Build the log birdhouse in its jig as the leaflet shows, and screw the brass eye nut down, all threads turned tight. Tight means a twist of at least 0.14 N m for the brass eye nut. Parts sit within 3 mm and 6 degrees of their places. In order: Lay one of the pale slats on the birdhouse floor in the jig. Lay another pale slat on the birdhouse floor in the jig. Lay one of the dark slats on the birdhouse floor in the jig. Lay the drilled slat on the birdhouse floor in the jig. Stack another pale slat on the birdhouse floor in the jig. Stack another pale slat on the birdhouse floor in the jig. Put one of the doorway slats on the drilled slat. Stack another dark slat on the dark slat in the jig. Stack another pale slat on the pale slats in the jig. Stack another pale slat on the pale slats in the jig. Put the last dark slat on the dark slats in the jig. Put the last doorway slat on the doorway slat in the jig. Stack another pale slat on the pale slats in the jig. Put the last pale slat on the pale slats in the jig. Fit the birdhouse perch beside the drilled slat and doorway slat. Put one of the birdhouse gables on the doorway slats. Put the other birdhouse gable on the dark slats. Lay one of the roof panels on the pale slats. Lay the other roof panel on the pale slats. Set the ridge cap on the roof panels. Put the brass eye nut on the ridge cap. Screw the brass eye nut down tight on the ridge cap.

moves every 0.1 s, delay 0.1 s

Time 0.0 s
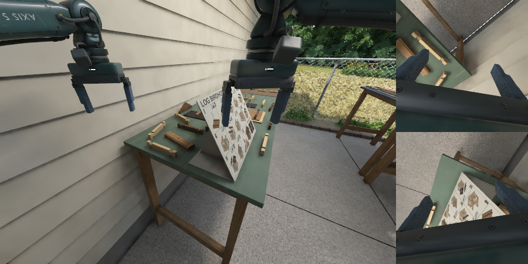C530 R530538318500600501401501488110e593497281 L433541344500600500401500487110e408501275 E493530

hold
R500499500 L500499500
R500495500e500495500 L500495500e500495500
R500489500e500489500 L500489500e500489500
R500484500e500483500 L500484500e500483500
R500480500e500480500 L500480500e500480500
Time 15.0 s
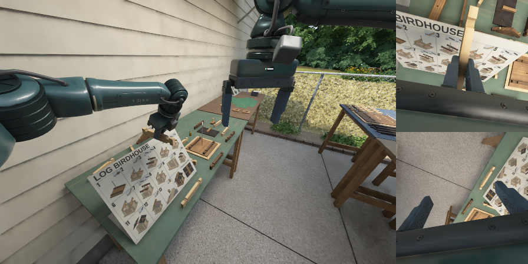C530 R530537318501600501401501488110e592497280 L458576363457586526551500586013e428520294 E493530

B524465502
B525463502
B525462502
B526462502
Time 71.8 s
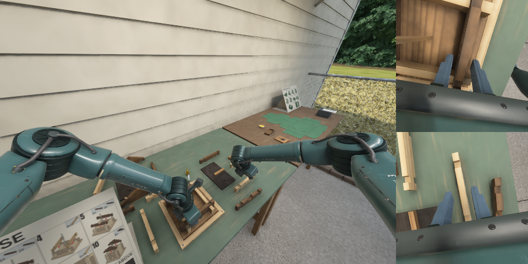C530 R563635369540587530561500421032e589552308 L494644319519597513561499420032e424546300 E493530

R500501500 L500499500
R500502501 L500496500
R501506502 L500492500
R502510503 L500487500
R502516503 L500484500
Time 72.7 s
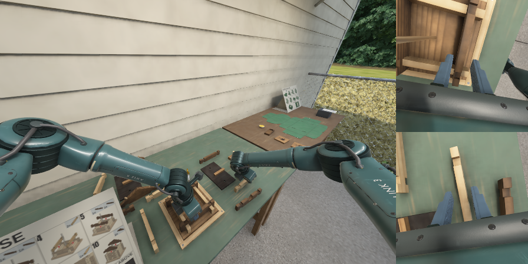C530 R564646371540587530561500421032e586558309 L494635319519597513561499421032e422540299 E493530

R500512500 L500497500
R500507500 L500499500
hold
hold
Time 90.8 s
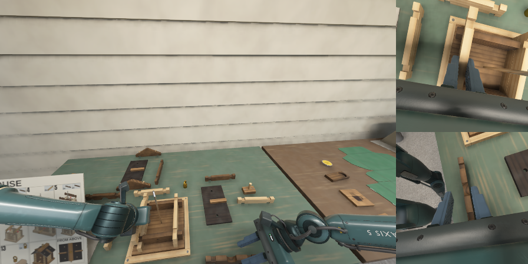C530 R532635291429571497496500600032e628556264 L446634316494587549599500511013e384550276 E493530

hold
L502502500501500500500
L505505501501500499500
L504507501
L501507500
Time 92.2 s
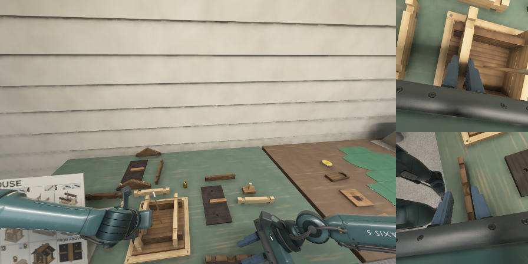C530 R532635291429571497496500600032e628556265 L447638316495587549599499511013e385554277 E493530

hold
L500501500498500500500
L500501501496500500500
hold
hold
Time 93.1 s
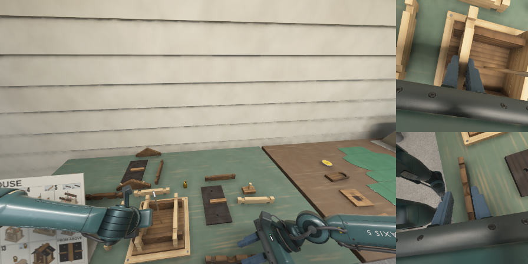C530 R532635291429571497496500600032e628556265 L447639316495587548599499511013e386554278 E493530

L500502500499501500500
L500501500498501499500
L499501500
L498501501498500500500
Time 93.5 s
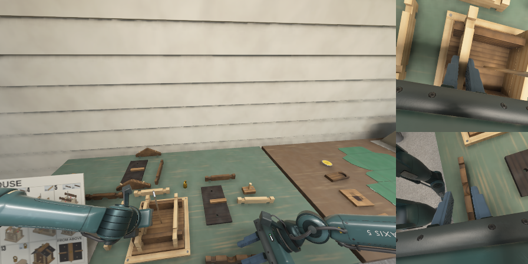C530 R532635291429571497496500600032e628556265 L448639316496588547599499510013e385553277 E493530

L498500501
L498500500
L498501500
hold
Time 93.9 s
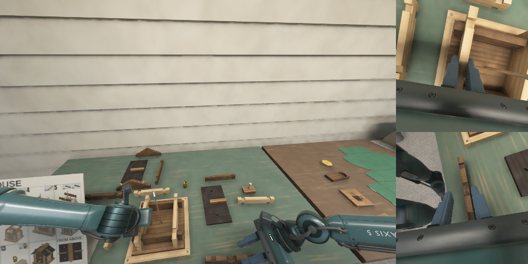C530 R532635291429571497496500600032e628556265 L447639317496589546599499511013e385553277 E493530

hold
L500503500
L501504500
L502504500
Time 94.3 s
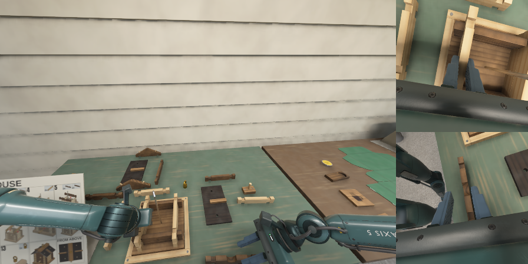C530 R532635291429571497496500600032e628556265 L447640317496589546599499511013e385553277 E493530

L502503500
hold
hold
hold
L501501500499501499519
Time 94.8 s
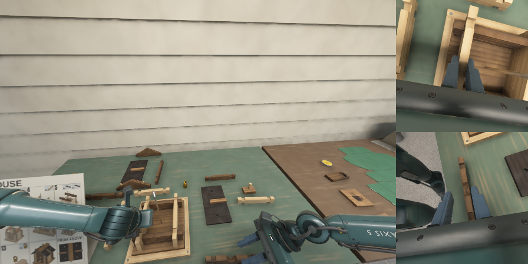C530 R532635291429571497496500600032e628556265 L447640317495588547599500511013e386554278 E493530

hold
L500501500
hold
R500502501 L500498500e502495502
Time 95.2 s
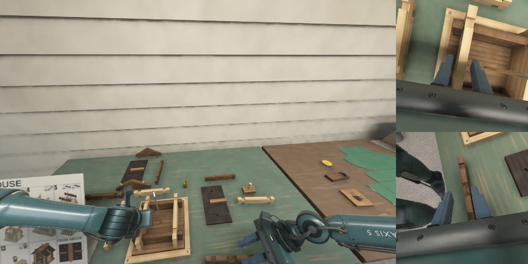C530 R532635291429571497496500600032e628556265 L448641317496588546599499510032e386554278 E493530

R501506501 L499495500500499501500
R502513502 L500491500
R502521503 L500486499
R502526503 L500482500
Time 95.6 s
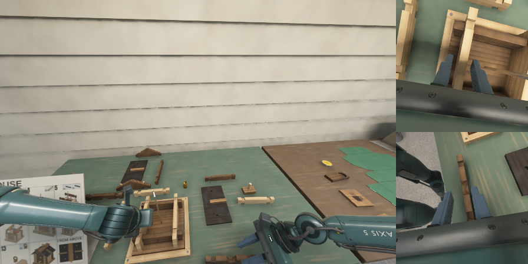C530 R533639291429571497496500600032e626558267 L447638316495588546599500511032e386552278 E493530

R502526501 L500481500
R501522500 L500485500
R500515500 L500489500
R500508501 L500494500
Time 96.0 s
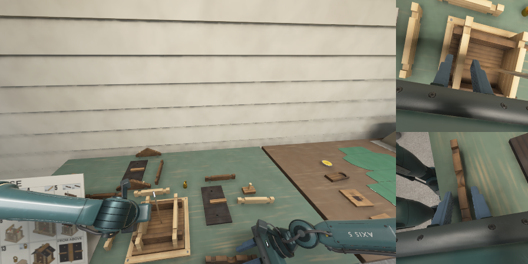C530 R533649292429570497496500600032e624563271 L447631317495588546599500511032e384548276 E493530

hold
R500501500
hold
hold
R500500500500501500468
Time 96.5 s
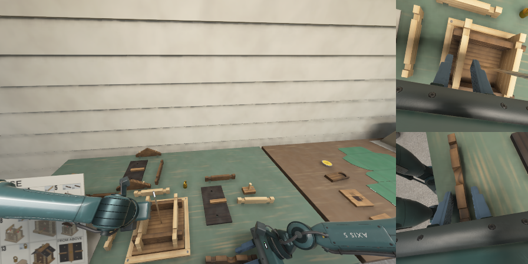C530 R533651292429570497496500600032e624564271 L447630316495588546599500511032e384548276 E493530

hold
hold
hold
hold
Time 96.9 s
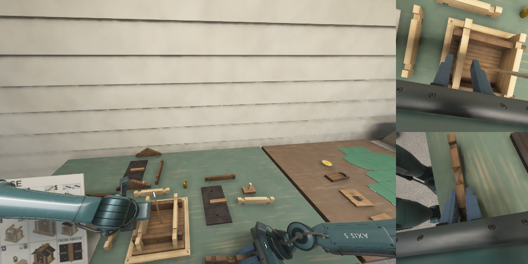C530 R533651292429570498497500600014e624563271 L447630316495588546599500511032e384548276 E493530

hold
R500498500 L500496500
R500495500 L500491500
R496489501500499500500e500493503 L500480501e498485497
R491482502 L500466503e496478494
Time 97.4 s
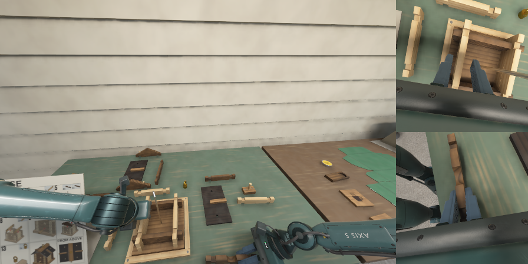C530 R533650292429570498497500600013e624563270 L447628316495588546599500511032e384547276 E493530

R482474504500499500500 L499454507e495471491
R472468505 L499447510e495469489
R462464507500498500500 L499449517500501500500e497472490
R455464509 L498459527e501479495
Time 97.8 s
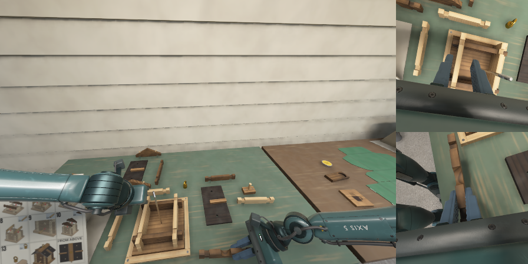C530 R524638294429571497495500600013e621557278 L447608320495588547599500511032e382533272 E493530

R449467511499498500500 L496476539500501500500e507489504
R446473511 L496495549501501500500e510499512
R443481512499498501500 L495511555501502500500e515507519
R441490512500498501500 L495522556
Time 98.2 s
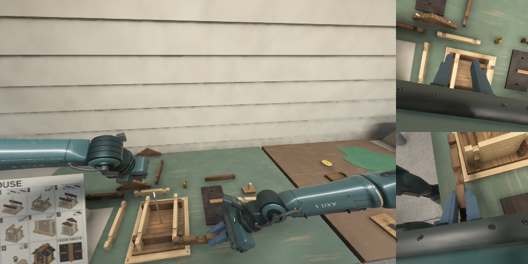C530 R505626298430571495492500600013e611555292 L446599335496588547600500509032e385531274 E493530

R442498511 L495528556501501500500
R446504511500499500500 L495530556502502500500
R455509509 L495531556
R466512507 L495531556e530523524
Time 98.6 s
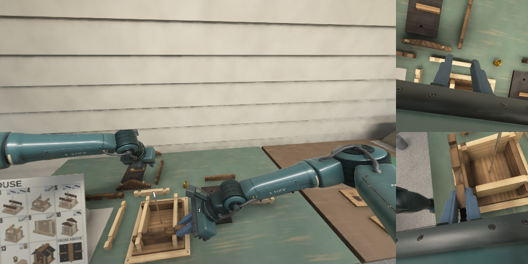C530 R478625303430571493489500599013e585561308 L444611361497588548600500507032e396540286 E493530

R478511505500500501500 L495534552501501501500
R490509503 L496536546502502501500
R497506501 L497538535
L498535523
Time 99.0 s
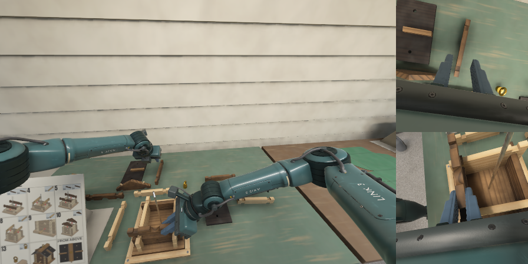C530 R470629305430571492489500599013e579564310 L442624380498587549600500505032e406549293 E493530

L499529512
R501501500 L499520504
L500511501
hold
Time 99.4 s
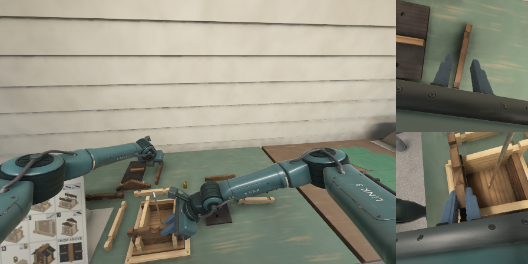C530 R470629305430571492489500599013e579565310 L441635387498587550600500505032e414559296 E493530

hold
hold
R500503502
R500506503
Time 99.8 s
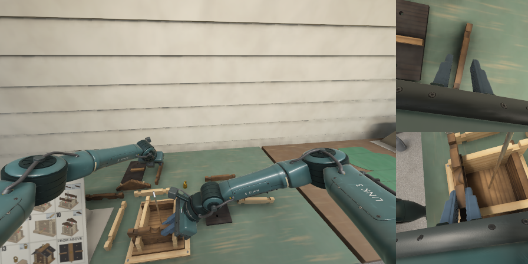C530 R470630305430571493489500599013e579565310 L442636387498587550600500505032e415560296 E493530

R500508502
R500507500
R500504500
hold
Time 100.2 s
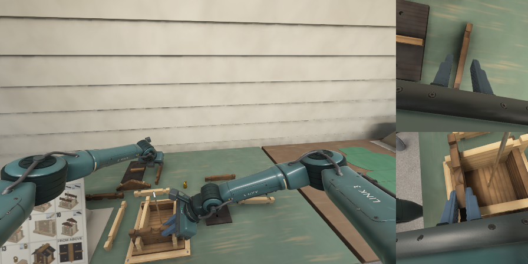C530 R470633306430571492489500599013e578567310 L442636387498587550600500505032e415560296 E493530

hold
hold
R500502500
R500505500
R500505499
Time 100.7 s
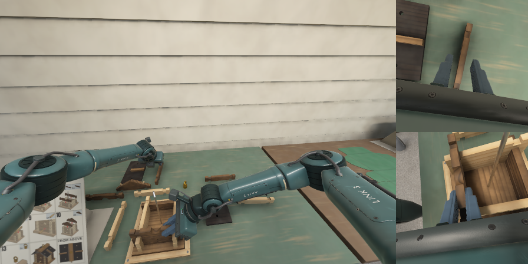C530 R470633306430571492489500599013e578567310 L442636387498587550600500505032e415560296 E493530

R500503499
hold
hold
hold
R500502499
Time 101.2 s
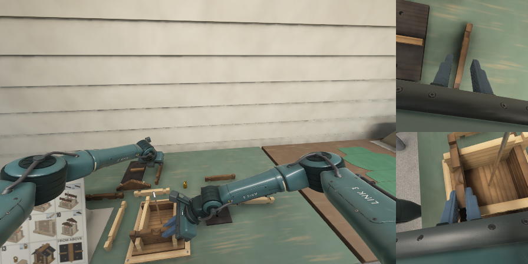C530 R470635306430571492489500599013e578568310 L442636387498587550600500505032e415560296 E493530

R500503499
R500504500
R500503500
hold
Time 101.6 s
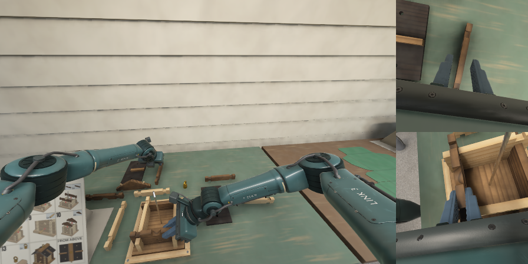C530 R470636305430571492489500599013e578569309 L442636387498587550600500505032e415560296 E493530

R500501500
hold
hold
R500501500500500500519
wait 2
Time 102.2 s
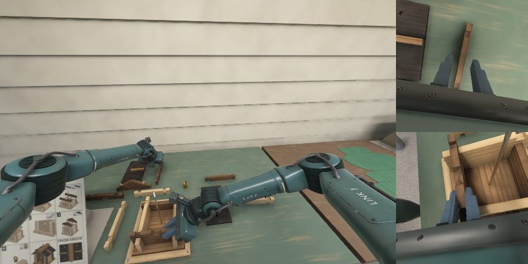C530 R470636305430571493489500599022e578569309 L442636387498587550600500505032e415560296 E493530

hold
hold
hold
R500498500 L500503501
R500495500 L501507501
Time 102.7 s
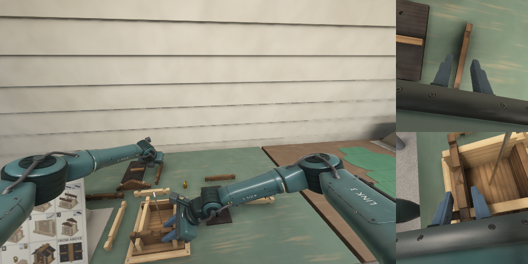C530 R470636305430571492489500599032e578569309 L441636387498587550600500505032e415560296 E493530

R500491500e501492502 L503514502500501500500
R500486500e501488503 L503522503
R500483500 L502527503
R500482501 L501527502
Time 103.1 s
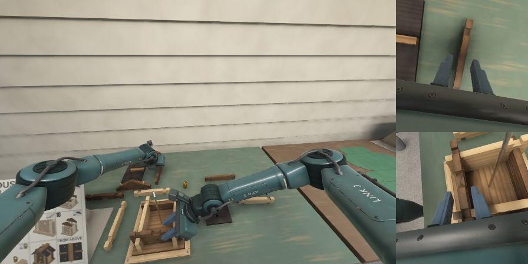C530 R470630305430571493489500599032e579564310 L443645388498587550600500504032e420566296 E493530

R500484500 L500523501
R500489500 L500517500
R500494500 L500509500
hold
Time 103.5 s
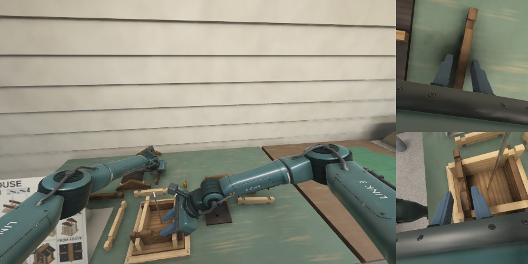C530 R470625305430571493489500599032e579562310 L443652389498586550600500504032e424572296 E493530

hold
hold
L500500500500500500468
hold
hold
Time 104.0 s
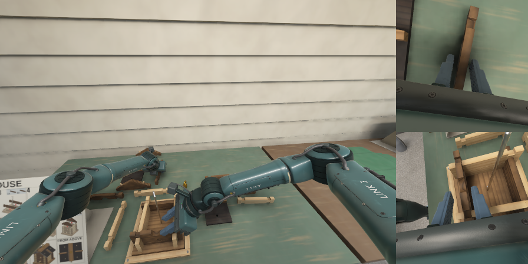C530 R470625305430571493489500599032e579562310 L443652389498586550600500504020e424572296 E493530

hold
hold
hold
R503499501 L500498500
R508496503500500499500 L500494500
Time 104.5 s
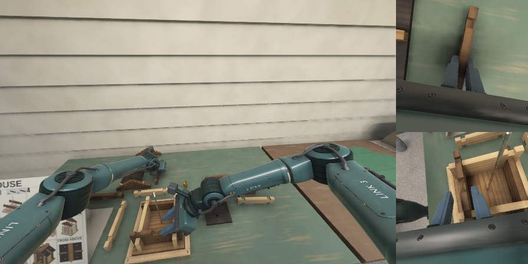C530 R470625305430571493489500599032e579562310 L443652389498586550600500504013e424572296 E493530

R518495508500501498500 L502485497500503500500
R531496513500501497500 L504474490500508500500
R544498518500501497500 L507467481500516500500
R553502521501501496500 L511465470500525500500e453467486
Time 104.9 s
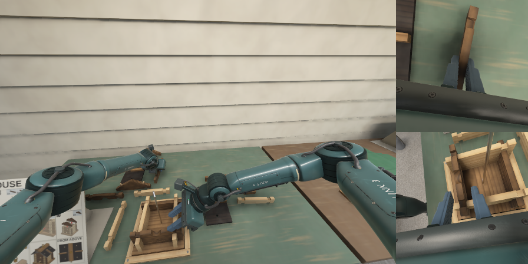C530 R478624308432573493490500599032e586559308 L443646387501586550600500499013e418566296 E493530

R558505523501501495500 L515467460500532500500
R559507523500502495500 L516471454499537499500
R559508524500502495500e533497474 L517475452499538499500
R560508524501501495500e529498474 L517478451499539500500
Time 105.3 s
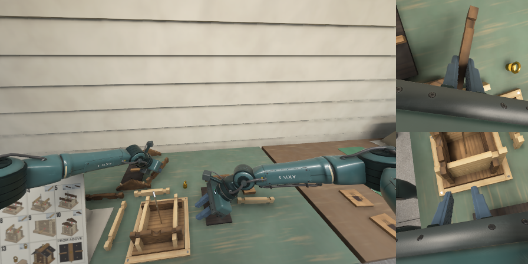C530 R505626319436577495493500600032e606556296 L449632369525586544587500451013e395554286 E493530

R560508524501501495500e525499475 L517479450499539500500
R560508523500501495500e521499477 L516479450499539499500
R559508524500501495500e517498480 L515484452500538499500
R560508524500502495500e513498484 L513494455500535500500
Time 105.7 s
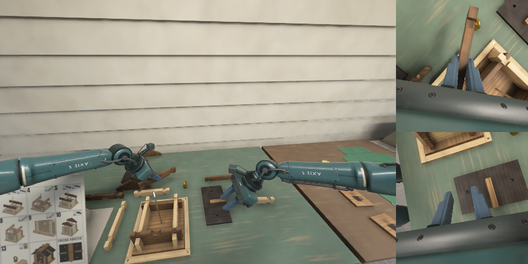C530 R527628328441581496494500600032e614556288 L455624351542587527554500416013e387552280 E493530

R559508524501502495500 L511507463499528500500
R558508523501501495500 L507520474499520500500
R551510520500501495500 L504523485499512500500
R541511516500501496500 L502519493500506500500
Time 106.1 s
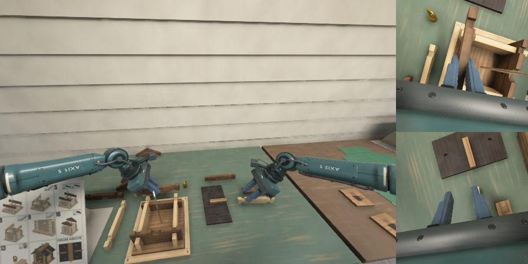C530 R552631338447584498496500600032e619555281 L460625335549587508516500401013e385555277 E493530

R528510511 L501510498
R515508506 L500504500
R505505502500500499500
hold
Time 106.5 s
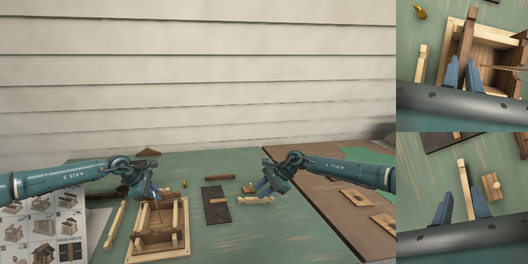C530 R565635343449586498497500600032e619557281 L460630333550587505511500401013e385558277 E493530

R500501500 L500500500
hold
hold
L501503500499500500500
L502506499
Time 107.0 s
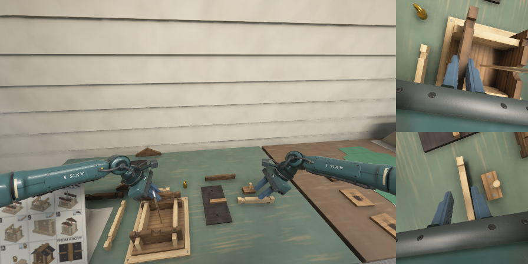C530 R565636343450587498497500600032e619557281 L460630333550587505511500401013e385558277 E493530

L502507499499499499500
L501507500
L500504500500500500500
hold
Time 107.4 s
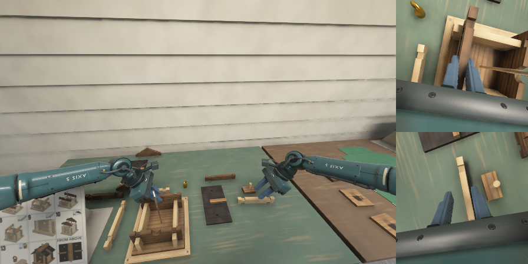C530 R565635343450587498497500600032e619557281 L461633333550586504512498401013e386560277 E493530

hold
L500503500
L500505501
L500505501
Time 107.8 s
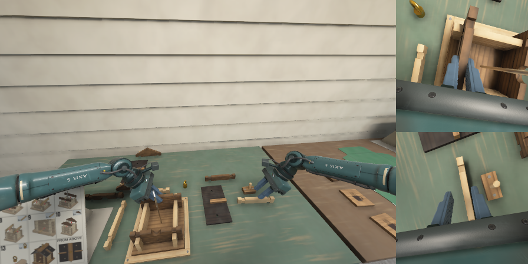C530 R565635343450587498497500600032e619557281 L461634333550587504511498401013e387560278 E493530

L500502501
L500501501
hold
hold
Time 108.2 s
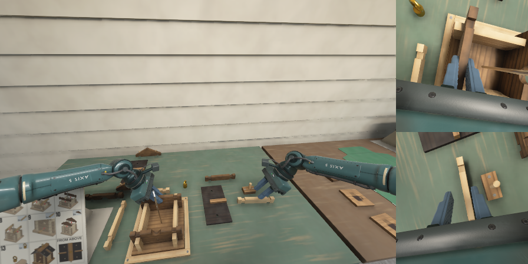C530 R565635343450587498497500600032e619557281 L461635333550586504511498401013e387561278 E493530

hold
L500502499
L500503498
L500504498
L500503499
